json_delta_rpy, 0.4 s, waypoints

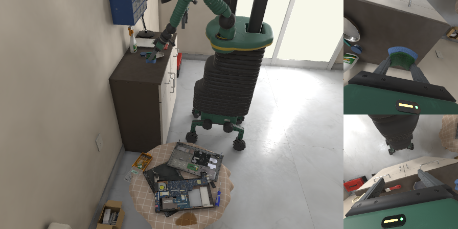R 381 -39 1074, 0 0 -100, 0 100 0, 110. L 564 303 949, 57 5 -82, -7 100 1, 63. Base. Camera 92 1767 1742, 16 -73 -66, -98 -21 0

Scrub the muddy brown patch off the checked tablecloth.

{"right": {"position": {"x": -0.5, "y": 0.5, "z": 0.2}, "rotation": {"roll": 0.0, "pitch": -0.1, "yaw": 0.0}}, "left": {"position": {"x": -0.4, "y": 0.5, "z": 0.1}, "rotation": {"roll": -0.1, "pitch": 0.0, "yaw": 0.0}, "grip": 0.56}, "base": {"forward": -100.1, "left": 72.2, "turn_left": 0.6}}
